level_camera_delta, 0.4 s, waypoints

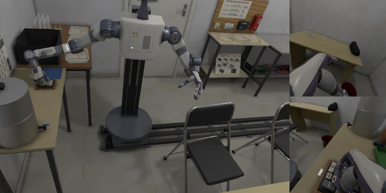R -578 932 1212, 47 88 10, 23 -1 -97, 0, tips 20 39 103, 20 51 105, 6 43 69, -10 40 62, -21 39 55. L 341 681 951, -60 56 -57, -65 7 76, 96, tips 15 12 123, 21 -106 124, 4 -106 125, -13 -107 122, -28 -104 102. Base. Camera 955, 8 62 78, 99 -13 0

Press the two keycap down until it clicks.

R506468504502503497527t496478504i496526503m500499503r500499503l500500504 L498499500500500500500 B500500500
